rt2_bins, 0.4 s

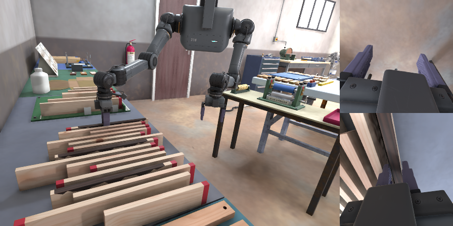R 611 -471 80, 0 0 -100, -85 -53 0, 25. L 460 53 96, 0 0 -100, 0 -100 0, 94. Base. Camera 1475 -131 489, -93 -4 -35, -7 99 7

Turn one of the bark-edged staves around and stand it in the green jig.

0 128 128 126 128 128 129 254 128 128 128 128 128 128 0 128 128 128
